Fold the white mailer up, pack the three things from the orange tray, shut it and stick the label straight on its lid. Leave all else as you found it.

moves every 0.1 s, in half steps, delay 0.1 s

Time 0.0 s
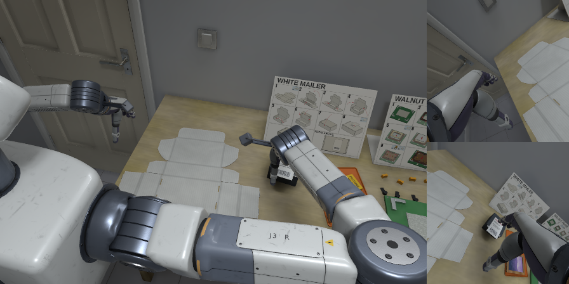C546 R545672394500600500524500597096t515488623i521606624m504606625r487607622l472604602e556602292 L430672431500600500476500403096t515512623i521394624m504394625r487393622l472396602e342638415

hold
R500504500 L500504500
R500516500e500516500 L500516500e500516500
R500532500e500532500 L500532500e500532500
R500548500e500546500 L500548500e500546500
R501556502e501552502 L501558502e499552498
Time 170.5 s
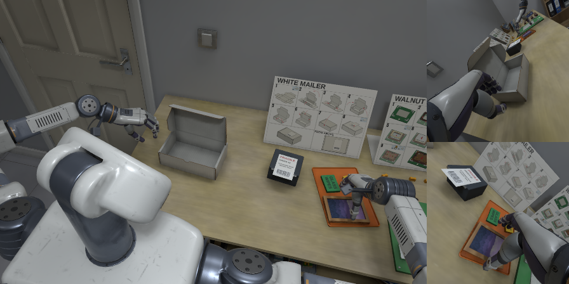C546 R603701388493600500506500600088t515495624i521599625m504597626r487596621l472598606e597643282 L443694439529595508406530481046t515483625i521422626m504422625r487421622l472420610e342650384

R425440538503508531500t500511500i500488500m500489500r500488500l501491503 L531500452503484527500m500494500r500494500l500494499
R418464550504510528500t500510500i500490500m500488500r500487500l500492502 L565504464500484522500l500496499
R412480556504510528500t500512500i500489500m500488500r500488500l500484502 L587506473496486517500e562478560
R407490559506510527500t500511500i500489500m500488500r500488500l500486501 L598508483495486515500e584480572
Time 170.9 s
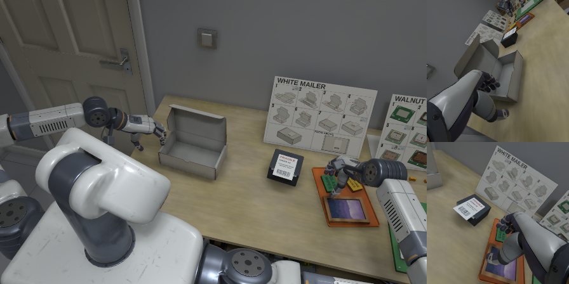C546 R588692395476597503511499599065t515507625i521587626m504585626r488584621l473588609e598644286 L451694432514598511405516472059t515490625i521416626m504416625r487415622l473414609e344646387

R410492560506512527500t500510500i500489500m500488500r500489500l500488500e507512548 L599510496494486513500l500499500
R408494561506512527500t500509500i500489500m500494500r500495500l500497500e504514552 L598514516491486513500
R408494561506512527500t500508500i500494500m500494500r500496500l500497500e502514556 L592520536488486510500
R407494559507510526500t500503500i500495500e500514557 L579532547486488509500
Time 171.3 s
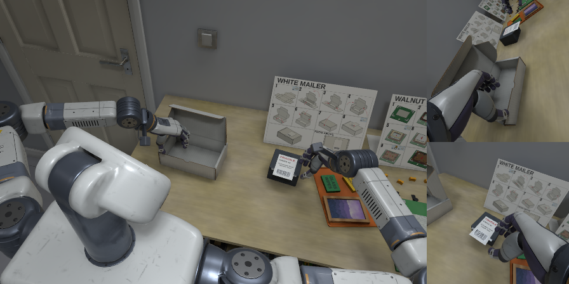C546 R570690407459591509519499598040t515519625i521574626m504573626r488573621l472575609e599647296 L470697432504600507407506463059t515490625i521416626m504416625r487415622l473413609e362642401

R405492560507510526500m500498500 L564544545489490505500
R405494560506510527500t500505499i500495499m500498499 L537568529492494503500
R405494560506512527500t500502500i500499500m500500499 L515586512
R405496560507514526500 L501586502
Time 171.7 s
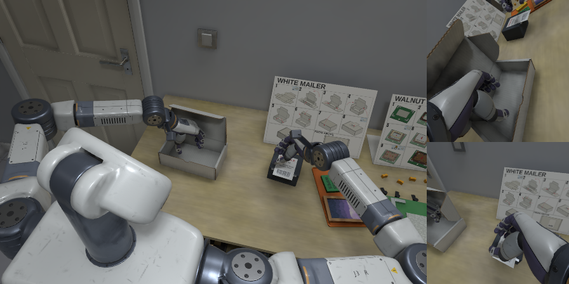C546 R548689420442580517527500596030t515524624i521569625m504570625r488571621l473573609e598651311 L481709439500600499409499458059t515490625i521416626m504416625r487415622l473413609e380649408

R404498558509514522500t500499500m500501500 L500570500e503530498
R404500558512516519500 L500550500
R404504558511518514500 L500536500
R416504554508514509500 L497526499i500499500
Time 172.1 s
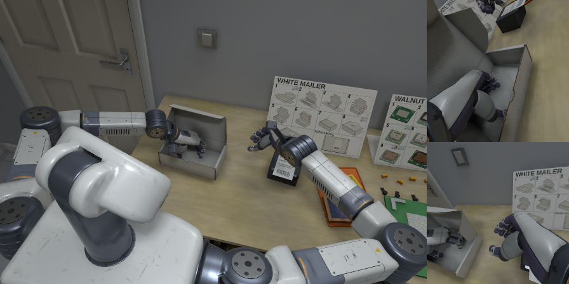C546 R529688432435570528537497593032t515523624i521570626m504571625r488571621l473573609e594657325 L481718439500600500409500458060t515491625i521417625m504417625r487415622l473413609e381653408

R428504548503508505500
R459502533 Lt501499500i501498500
Lm500498501
Lm500497501
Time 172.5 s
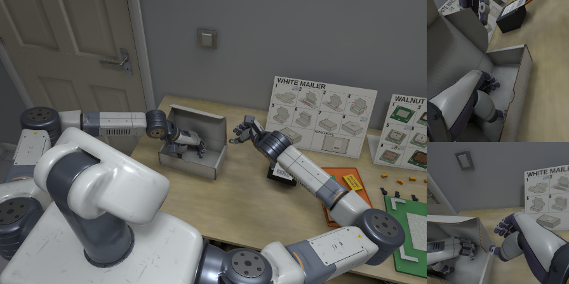C546 R519688438434569531540497592032t515523624i521570626m504571625r488571621l473573609e590661334 L481718440500600500409500458060t515492624i521417625m504417625r487415622l473413609e381653408

L496526498t500498500i500497500
hold
Lt501497500m500497501
R500504504 Li500496500m500496501
R503506508
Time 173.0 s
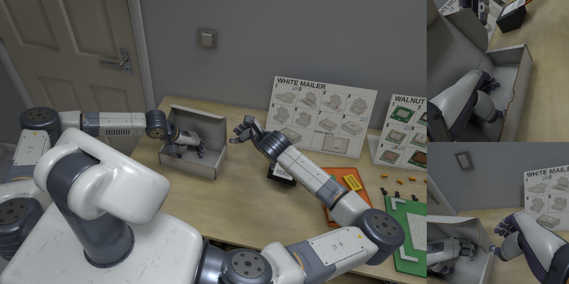C546 R520688438434569532540496591032t515523624i521570626m504571625r488571621l473573609e590661334 L481718439501600500409501458060t515492624i521417625m504417625r487415622l473413609e381653408

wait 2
Lt501497500m500496501
Li501497500
hold
R495502508 Lt501496501
R481502515 L497528499m500496501
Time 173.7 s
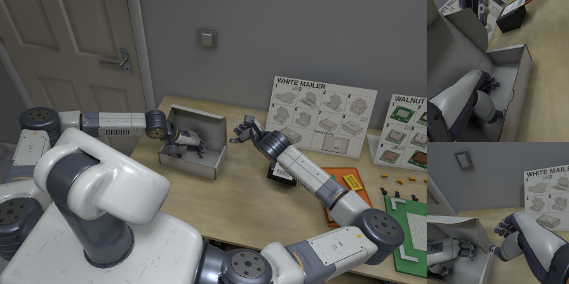C546 R520689439434569532540496591032t515523624i521570626m504571625r488571621l473573609e590662334 L481718439501600500409501458061t515491624i521415625m504416625r487415622l473413609e381653408

R468502520 L497530499i500499500
R463504524 Lm500495502
R465504523t500505500i500494499m500496500r500495500l500496500 Li499500501
R466504524 Li499501501
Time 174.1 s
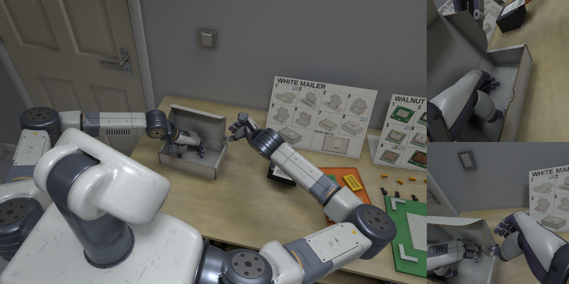C546 R514688441434569531540496592032t515523624i521570626m504571625r488571621l473573609e587663339 L481718439500600500409500458061t515491624i522414625m504416625r487415622l473413609e381653408

R465502523i500497500m500496500r500495500l500495500 Lm500494502
R462504522t501505500i500501500m500496500r500495500l500495500e480504532 Lt501495500
R465504520t501504500m500496500r500495500l500495500 Li500499499m500498500
R474504519t502499500i500499500m500501500l500496500 Lt501492500i500502500m500501500
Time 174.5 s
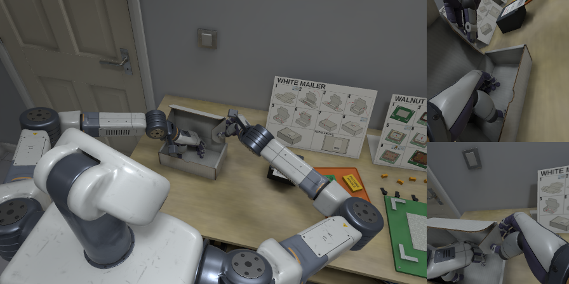C546 R508688445434569532540496591023t513529624i521566625m504566625r488565622l472568610e583665345 L481718439501600500409501458061t515492624i521414626m504417625r487415622l473413609e381653408

R478504514t502505498i500495499m500500499r500499500 Lt501490500i500503500
R488504510t502506498i500494499r500498499 Lt501491500
Rt502508498i500495499m500498500r500498499l500499500 Lt501492500i500502500
R499502506t502507499i500497499 Lt501493500
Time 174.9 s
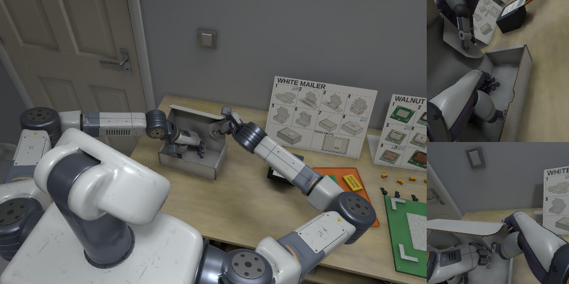C546 R504688447435569532540496591017t514533623i521563625m504565624r487564622l472564610e581665348 L481718439501600500409501458061t515492624i521414626m504417625r487415622l473413609e381653408

R499502506t502507499i500497499m500498500l500499500 Lt501494500i500501500m500499500
Rt502507498i500496499m500498499l500498500
R499502506t502508498i500495499m500497499 Lt500495500
Rt502508498i500494499r501498499l500498500
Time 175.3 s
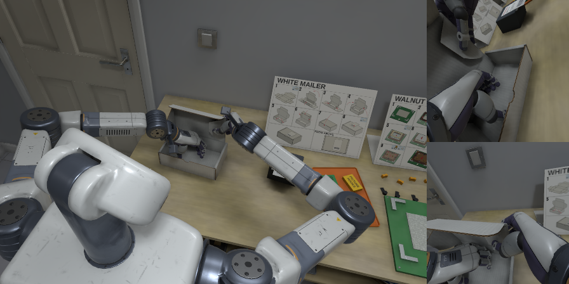C546 R504688447435569532540496591010t514537622i521561624m504563624r487563621l472562609e581666348 L481718439501600500409501458061t515492624i521414625m504417625r487415622l473413609e381653408

Rt502508498i500494499m500497500r501497499 Lt500496500i499500500
Rt501509497i500493498m500497499l500498500
Rt501510497i500492498m500496500 Lt501497500
Rt501511496m500496499l500498500
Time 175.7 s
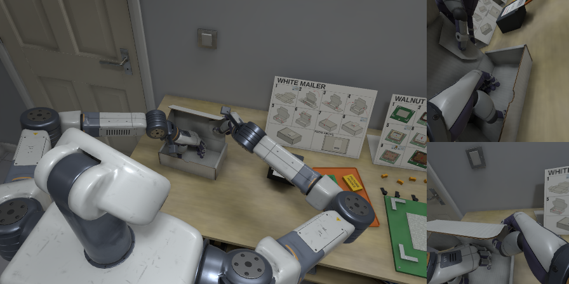C546 R504688448434569532540496591004t515540622i521558624m504560624r488561621l472560609e581666348 L481718439501600500409501458062t514493624i521415625m504417625r487415622l473413609e381653408

Rt502512495i499491497r500498500
Rt501510496i499493498l500499500
R501502502t501504499i500497499m500499500r500499500 Li500499500
R503502501t500499500i501501500m500501500r500501500l500502500
R504504500t500497500i501503500m500503500r500503500l500504500 Lm500498501
R506504498t500495500i500505500m500505500r500504499l500506500
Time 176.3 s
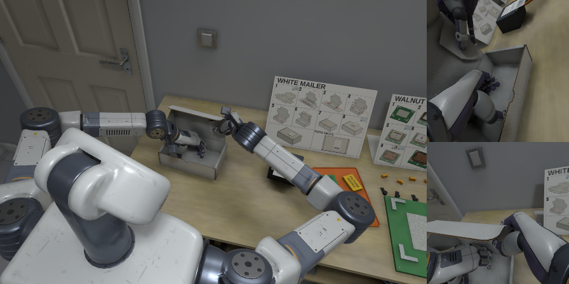C546 R504688447434568532540496591006t514539623i521559625m504561625r488562621l472559609e581666348 L481718439501600500409501458062t514493624i521414625m504417625r487415622l473413609e381653408

R517504494t501488501i500511500m500510500r500506499l499512500
R529504489t501486501i500511500m500510500r500508500l500511500
R541504483t501486501m500506500r500510500
R551504479t501490500i500502500m500501500r500506501
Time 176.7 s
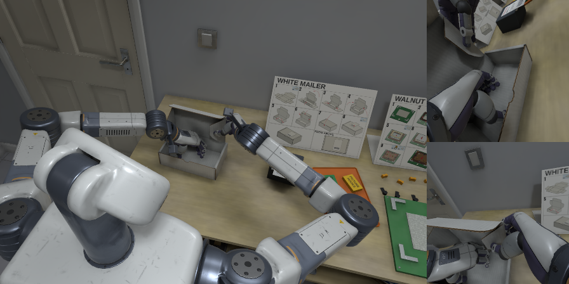C546 R506688445434568532540496592027t515527624i521569625m504570625r488569621l472570610e583665346 L481718439501600500409501458062t515492624i521414625m504417625r487415622l473413609e381653408

R554504477t501497500i500499500r500500501
R555504479t500502500r500496501e531482452
R539504487t500504501m500499501e520484468
R518504495
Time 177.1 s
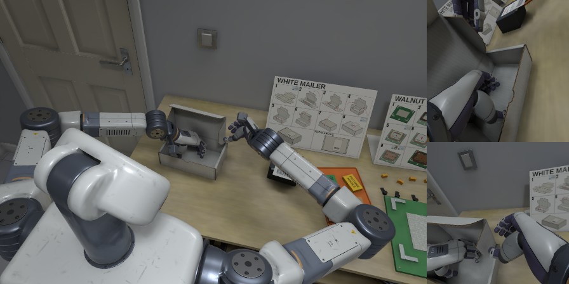C546 R517688440434568532540496591036t515521624i521571625m504571625r488572622l472573609e589662335 L481718439501600500409501458062t514492624i521414625m504417625r487415622l473413609e381653408

Rt500502500
hold
hold
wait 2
R502504506
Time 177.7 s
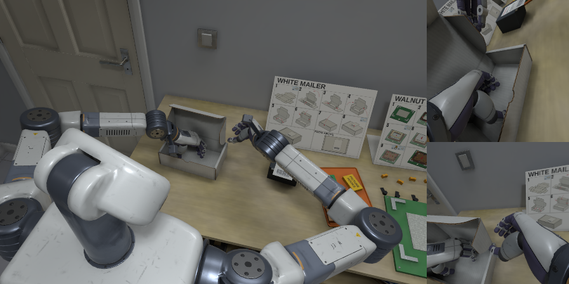C546 R518688439434569532540496591033t515523624i521571625m504570626r488571622l472573609e589662335 L481718439501600500409501458062t514492624i521414625m504417625r487415622l473413609e381653408

hold
hold
R500504504
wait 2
R538502481t500488500i500511500m500511499r500511500l500512500 L494502499
R573498458497498499500t500477500i500523500m500520500r500518501l500521498 L494472499
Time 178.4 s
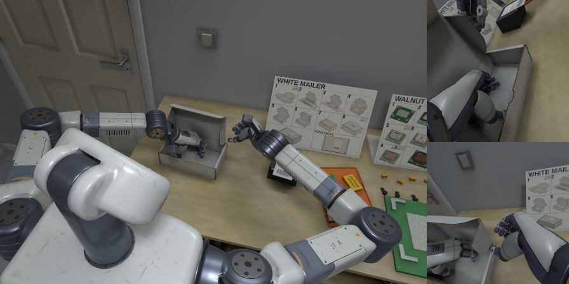C546 R518688439434569532540496592033t515523624i521571625m504571626r488571622l472573610e590662334 L481718439501600500409501458062t514492624i521414625m504417625r487415622l473413609e381653408

R601496443494492494500t500472501i500529501m500529501r500532500l498527493 L496434498501500497500
R598492438491484489500t500478500i500522500m500522501r500522500l500518494 L497406495505502492500t500501500i500502500e479456497
R596498439489482483500t500485498m500517499r500514498l500511495 L482408483506504491500
R594502443490482480500i500505498r500507499 L466424472507506493500t500493500i500506500m500506499r500506500l500507500
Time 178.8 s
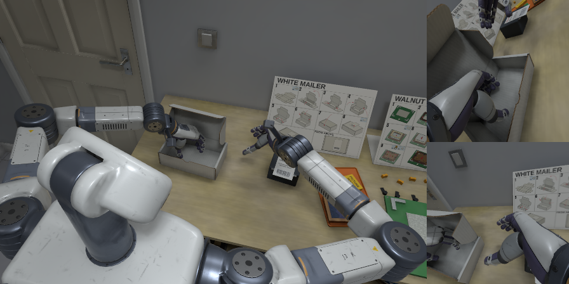C546 R535688430435572526536498593090t515495625i521601626m504598627r488600623l471600605e596656321 L480708439502600501409502458060t515490624i521414625m504415626r487415622l473413609e378649408

R593506445492486477500r500505499 L445448454511508495500t500487500i500513500m500512499r500512500l500513500
R594506443493488474500 L424466444511510495500i500512500m500512500r500512500l500512500
R595508440494488473500 L407478457509514492500t500498500i500504500m500503500r500505500l500504500
R593508441494488473500 L399484483507516488500t500493499i500503500m500501500r500504500l500503500
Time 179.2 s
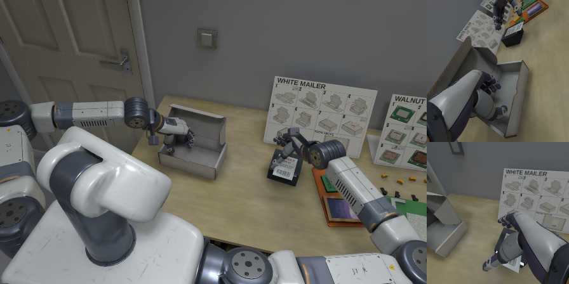C546 R556689417447583515525499597096t515488623i522606624m504607625r487607622l472604602e599650305 L468696430507599508407510464037t515479624i521427625m504427625r487427622l473425609e359644399

R594510443494488473500 L393490511503516486500t500499500i500504500m500504500r500503500l500503500
R594510443493488471500 L390494528499518484500t500498500m500504500
R592508444494488473500 L402498543498520482500i500501500m501500500e438516440
R594510443494488473500 L417504560498522478500t501488498i500506499m500502499e467524464
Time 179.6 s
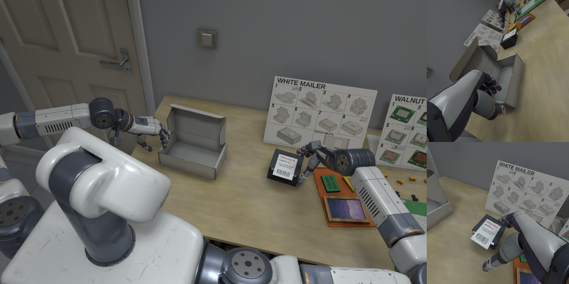C546 R572691406460591509518499598096t515488623i522606624m504607625r487607621l472604602e599647296 L451694431516598509405518474033t515477624i521430625m504429625r487430622l473428609e345646388

R594514443494490473500 L446512582498524475500t500498500i500501500m500502500e501536497
R593520445494490473500 L469518593499526472500t500494499i500504499m500503500e531550526
R584534454494490473500 L491514565500518481500t499505502i500498501m500500501e533538529
R580548461494490473500 L498508527501508490500t499504501e516516514
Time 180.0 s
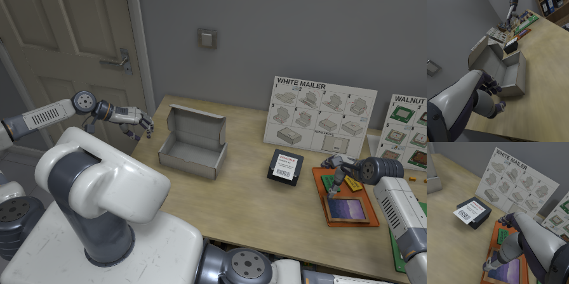C546 R591694395477597503511499599096t515488623i522606624m504607625r487607621l472604602e598644287 L439695445533594504407534488025t516472623i521433625m504431625r487430622l473428609e344652386

R573566465495492470500
R566572470498494471500 Li500499500
R541554483499496479500 L500500500
R517524494
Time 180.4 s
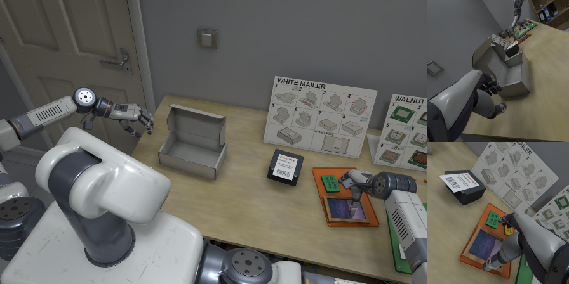C546 R608707387498600500505500600096t515488623i521606624m504607625r487607621l472604602e597643284 L439696449538593503408538492030t515476624i521431626m504430625r487430622l473428609e345654387

hold
hold
hold
hold
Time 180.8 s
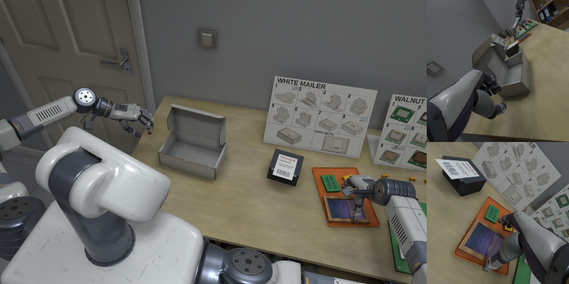C546 R609708387500600499504501600096t515488623i522606624m504607625r487607621l472604602e597643284 L439696449538593503408538492030t515476624i521431626m504430625r487430622l473428609e345654387

hold
R499496498
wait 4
Ri499500500m500497500
Ri498500500m500480498r500487502l501497502
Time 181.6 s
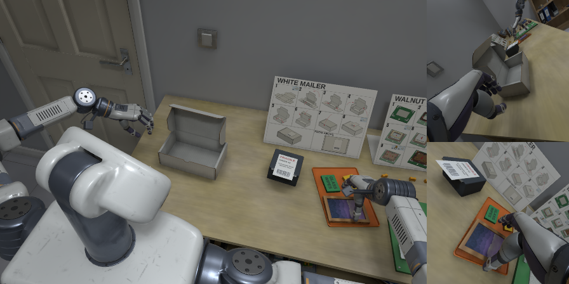C546 R609708387500600500504500600096t515488623i521606624m504607625r487607621l472604602e597643283 L439696449538593503408538492030t515476624i521431626m504430625r487430622l473428609e345654387

Ri496500500m501452483r500454492l503473507
Ri495500500m502444459r502439469l506444494
Rm502460454r502451450l507440465
Rm502484467r502479457l505464454
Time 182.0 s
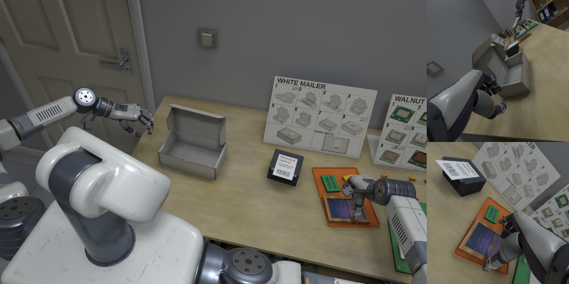C546 R609708387500600500504500600074t515488623i516606624m505547588r489545593l477548597e597643283 L439696449538593503408538492030t515476624i521431626m504430625r487430622l473428609e345654387

Rr501495478l501491464
Rm500500496
Rr500500498l500501495
R498516501r500500495l501500498
